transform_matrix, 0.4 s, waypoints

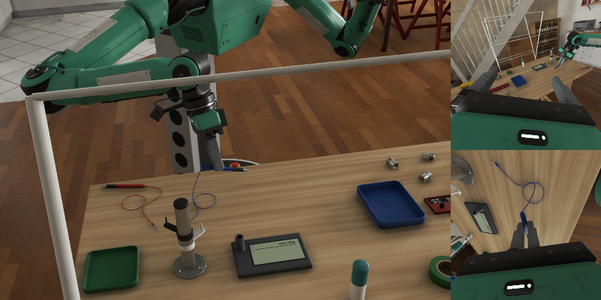R 433 -527 92, 33 -7 -94, -75 58 -31, 8. L 534 19 329, 30 -95 -7, -91 -27 -30, 110. Camera 962 -1150 642, -53 66 -53, 80 60 -5
right matrix: -0.569 -0.754 0.330 0.433 -0.811 0.580 -0.074 -0.527 -0.135 -0.310 -0.941 0.092; gripper: 0.008
left matrix: -0.268 -0.915 0.302 0.534 -0.157 -0.268 -0.951 0.019 0.951 -0.302 -0.072 0.329; gripper: 0.110

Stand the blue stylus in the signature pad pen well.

right matrix: -0.412 -0.850 0.328 0.481 -0.881 0.279 -0.382 -0.561 0.233 -0.446 -0.864 0.131; gripper: 0.000
left matrix: -0.269 -0.915 0.302 0.534 -0.156 -0.268 -0.951 0.020 0.950 -0.303 -0.071 0.329
